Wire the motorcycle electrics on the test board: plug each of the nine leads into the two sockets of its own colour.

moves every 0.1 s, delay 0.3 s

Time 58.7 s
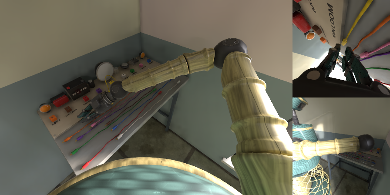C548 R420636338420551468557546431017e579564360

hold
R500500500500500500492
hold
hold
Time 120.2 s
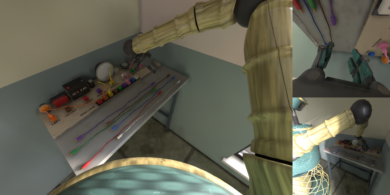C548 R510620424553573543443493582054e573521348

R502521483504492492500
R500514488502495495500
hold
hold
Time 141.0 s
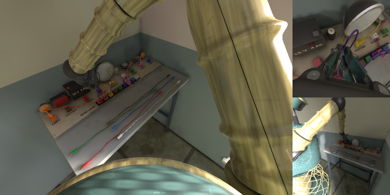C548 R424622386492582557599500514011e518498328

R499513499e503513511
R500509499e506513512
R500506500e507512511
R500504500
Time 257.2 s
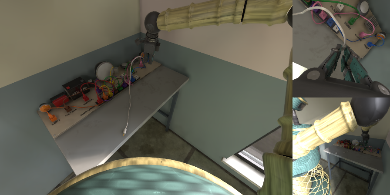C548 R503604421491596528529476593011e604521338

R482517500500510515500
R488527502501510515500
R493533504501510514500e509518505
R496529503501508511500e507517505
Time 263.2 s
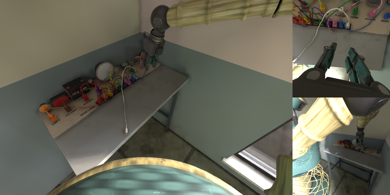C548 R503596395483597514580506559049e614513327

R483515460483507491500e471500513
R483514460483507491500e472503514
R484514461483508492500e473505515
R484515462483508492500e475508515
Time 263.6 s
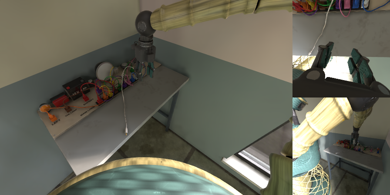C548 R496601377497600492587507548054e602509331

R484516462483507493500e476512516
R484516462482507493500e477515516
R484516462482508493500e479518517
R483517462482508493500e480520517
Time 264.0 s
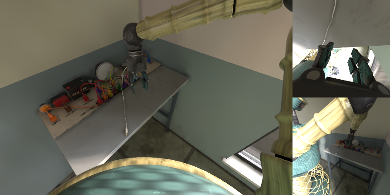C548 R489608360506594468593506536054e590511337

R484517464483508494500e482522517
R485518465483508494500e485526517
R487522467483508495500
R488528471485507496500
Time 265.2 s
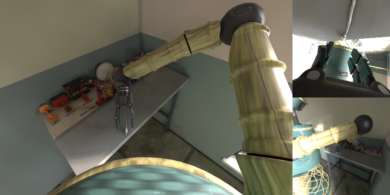C548 R474631325507557418600499508054e572537354

R497509499
R497513498500500501500
R498514499
R499512500
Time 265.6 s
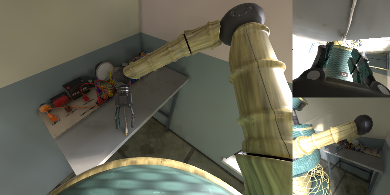C548 R474632325507557418600499508053e572538355

R500509500
R500506500
R500503500
hold
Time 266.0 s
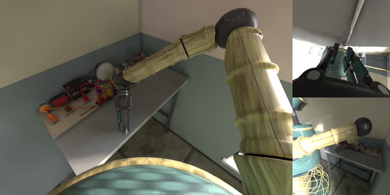C548 R473638324507557418600500508024e570541356

R500501500500500500476
hold
hold
R500501499
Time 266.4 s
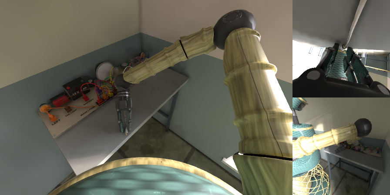C548 R473639324507557418600500508024e570542357

hold
hold
R500494499503499500500e501495498
R499485500505498500500
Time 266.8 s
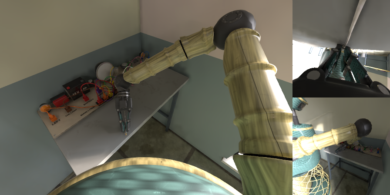C548 R473639324506557418600501508011e570542357

R495472506508497501500
R490463512512496501500
R486457519515495502500e491456482
R484455524516494502500e490458481
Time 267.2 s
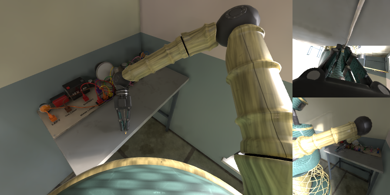C548 R473636324508560420600500510011e570539355

R483456526517493503500e490461480
R484459528517493504500
R488469534517494504500
R492480540517494504500e496479487
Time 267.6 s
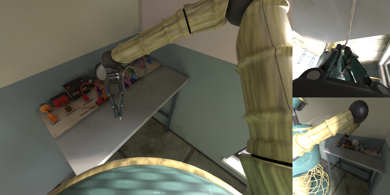C548 R467616334512578438598500518011e566520348

R496490546516494505500e499489493
R498497550516494506500e501493495
R500500550517493506500e503495496
R500500550517493506500e504496497
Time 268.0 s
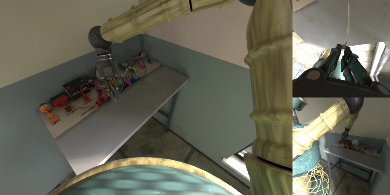C548 R462604350511591461596500528011e563507341

R500500551517494506500e506498498
R501501551516494507500e507500499
R502502551516494507500e509502500
R502501552516494508500e511504502
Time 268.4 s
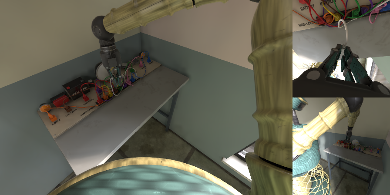C548 R462603372506599485593500537011e564505339

R501502551516494509500e512506503
R501503551516494509500e512508504
R502504552516493509500e513511505
R502505550515493509500e513513507
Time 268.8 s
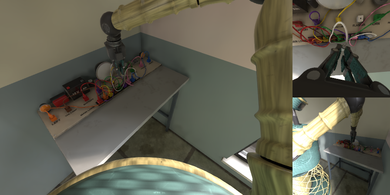C548 R463603394495600508589500546011e567506339

R501511543514494509500e512514507
R500519534513495509500e511514507
R499529522512496509500e508514507
R497535512511496508500e504511506
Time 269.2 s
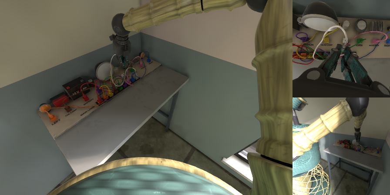C548 R463604417481594529584500554011e572511342

R497533505508496506500
R498525502505497504500
R499514500
R500506499501500501500
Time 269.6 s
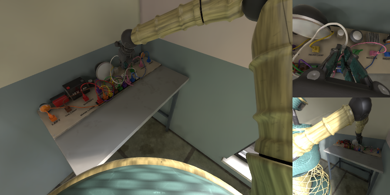C548 R462616426468585543580500560011e575517345

hold
hold
hold
hold
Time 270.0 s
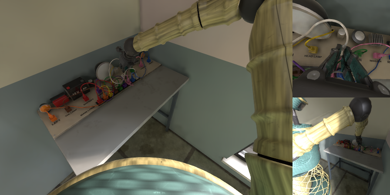C548 R462621426465582545579500561011e574518346

R500500500
hold
R500500501
hold
R500500500
hold
R500504499
R500511499
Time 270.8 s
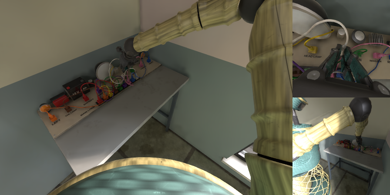C548 R462621426465582545579500561011e574518346

R500517500501500501500
R500520500e497509505
R500519499
R500515500
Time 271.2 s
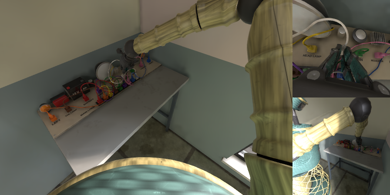C548 R462624426465582545579500561011e574519346

R500510500
R500507500
R500505500
R500503500
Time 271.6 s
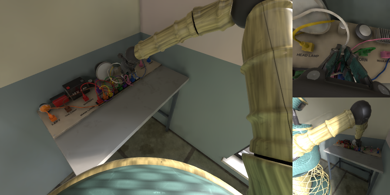C548 R462631426464581546579500561011e572522348

hold
R500501500499500499500
hold
hold
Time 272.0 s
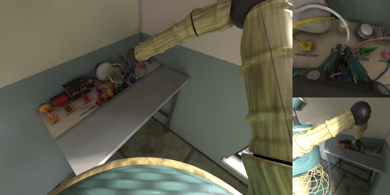C548 R462633426464581546579500561011e572522348

hold
R500504500
R500508500499500499500
R500510500
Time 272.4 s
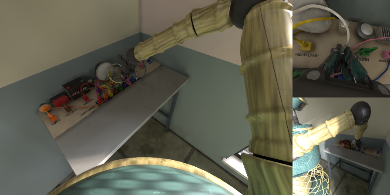C548 R462633426464582546579500561011e571523349

R500510499499500499500
R500510499
hold
hold
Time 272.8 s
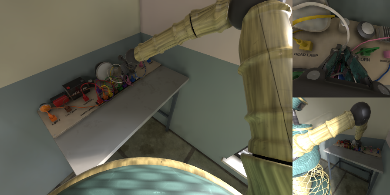C548 R462634426464581546579500561011e571523349

R501504500499500499500
R500500499500500500500e504501500
R500499499e504501500
hold
hold
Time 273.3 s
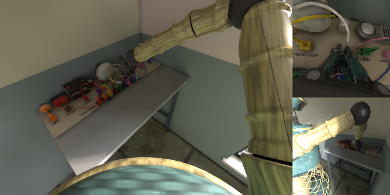C548 R462634426464581546579500561011e571523349

R500499499500500500512
hold
hold
hold
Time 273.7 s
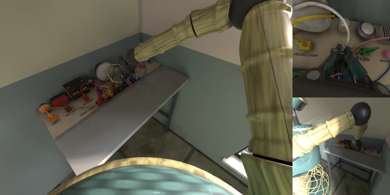C548 R462634426464581546579500561011e571523349

R501496499
R504490495
R509481489
R513471484
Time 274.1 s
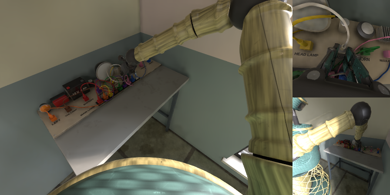C548 R462634426464581546579500561023e571523349

R516464480e524476482
R517461478e528476479
R518460477e528475476
R518459476e528476475
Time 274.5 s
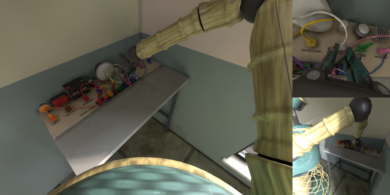C548 R466626421464581546579500561023e576516344

R518458476e529478474
R518460477e528481474
R516465480e525485477
R511473485e519490483
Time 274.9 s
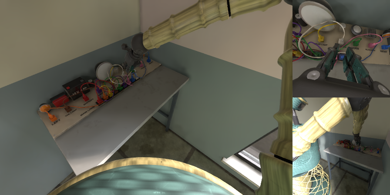C548 R474608411464581546579500561023e588506334

R506484491
R502494497
hold
hold
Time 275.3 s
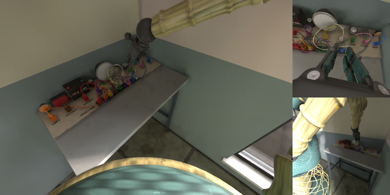C548 R480593403464581546579500561023e598498324

hold
hold
R500500500
hold
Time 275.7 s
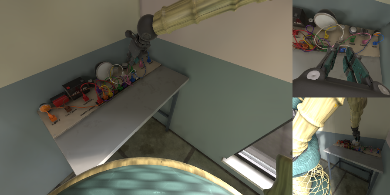C548 R481591402464581546579500561023e599498323

hold
hold
hold
hold
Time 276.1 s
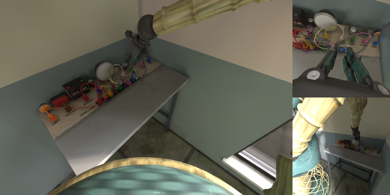C548 R481591402464581546579500561023e600498323

hold
hold
hold
hold
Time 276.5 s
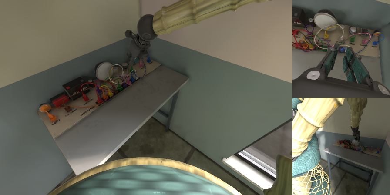C548 R481591402464581546579500561023e600498323

done
